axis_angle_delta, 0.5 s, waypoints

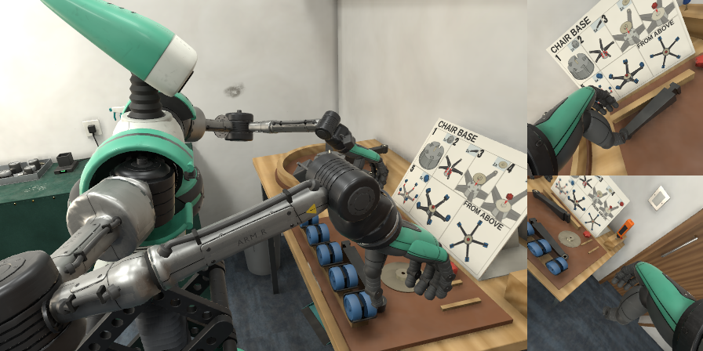R 387 -427 263, -2 0 -100, 97 26 -1, 49, tips 15 15 124, 21 79 125, 4 79 125, -13 80 122, -28 81 109. L 600 113 131, 3 -9 -100, -100 0 -3, 50, tips 15 -14 124, 21 -79 126, 4 -79 125, -13 -79 122, -27 -82 110. Base. Camera 167 -798 637, 13 90 -41, 98 -18 -9

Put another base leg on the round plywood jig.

right position: 0.0 0.0 0.0; rotation: 0.96 -0.28 0.04 0.1; gripper: 5.0; thumb: 0.0 0.0 0.0; ring: 0.0 0.0 0.0; little: 0.0 0.0 0.0
left position: 1.9 -9.5 -1.5; rotation: -0.24 0.01 0.97 7.8; gripper: 4.9; thumb: 0.0 -0.1 0.0; index: 0.0 0.0 0.0; middle: 0.0 0.0 0.0; ring: 0.0 0.0 0.0; little: -0.1 0.1 0.0
base: 0.0 0.0 0.0
